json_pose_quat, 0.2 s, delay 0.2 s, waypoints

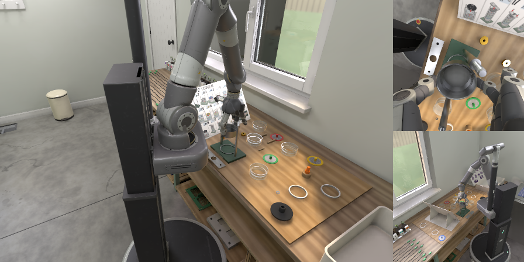R 338 251 159, -1 0 -100, 75 67 -1, 79, tips 0 -57 176, 30 103 173, 0 45 178, -30 103 173. Base. Camera 26 -730 780, 12 84 -53, 99 -14 0
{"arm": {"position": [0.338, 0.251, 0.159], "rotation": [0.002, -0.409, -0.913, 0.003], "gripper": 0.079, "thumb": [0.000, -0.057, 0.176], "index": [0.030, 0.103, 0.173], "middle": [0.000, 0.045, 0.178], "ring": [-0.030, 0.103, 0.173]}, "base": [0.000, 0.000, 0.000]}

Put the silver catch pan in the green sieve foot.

{"arm": {"position": [0.338, 0.251, 0.104], "rotation": [0.002, -0.409, -0.913, 0.001], "gripper": 0.064, "thumb": [0.000, -0.042, 0.175], "index": [0.030, 0.109, 0.170], "middle": [0.000, 0.024, 0.173], "ring": [-0.030, 0.109, 0.169]}, "base": [0.000, 0.000, -0.001]}
